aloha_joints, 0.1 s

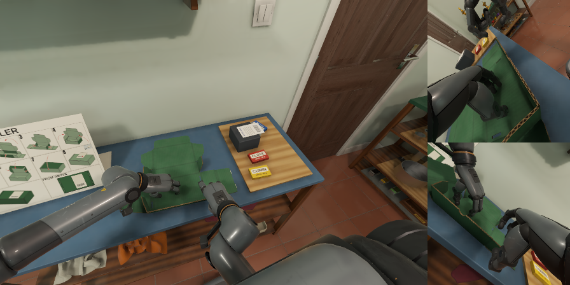R joints -42 3 -37 128 -41 -38 28, 387 -117 859, 34 0 -94, 94 3 34, 29, tips 17 15 108, 27 78 109, 6 44 75, -13 40 67. L joints 42 47 -69 104 71 -39 -40, 499 24 800, 19 -4 -98, 5 100 -3, 44, tips 17 -19 123, 27 -85 124, 6 -75 124, -13 -40 62. Torso joints 693. Base. Camera 121 -27 1448, 64 -25 -73, -37 -93 0
[0.737, 0.818, -1.210, 1.809, 1.247, -0.681, -0.695, 0.46, 0.017, -0.019, 0.123, 0.027, -0.085, 0.124, 0.006, -0.075, 0.124, -0.013, -0.040, 0.062, -0.740, 0.047, -0.642, 2.241, -0.716, -0.663, 0.494, 0.30, 0.017, 0.015, 0.108, 0.027, 0.078, 0.109, 0.006, 0.044, 0.075, -0.013, 0.040, 0.067, 0.693, 0.000, 0.000, 0.000]

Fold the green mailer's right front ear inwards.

[0.731, 0.807, -1.219, 1.777, 1.266, -0.671, -0.728, 0.47, 0.017, -0.018, 0.124, 0.027, -0.083, 0.125, 0.006, -0.076, 0.124, -0.013, -0.041, 0.061, -0.728, 0.049, -0.641, 2.236, -0.713, -0.670, 0.493, 0.30, 0.017, 0.015, 0.107, 0.027, 0.077, 0.109, 0.006, 0.044, 0.075, -0.013, 0.040, 0.068, 0.692, 0.000, 0.000, 0.000]
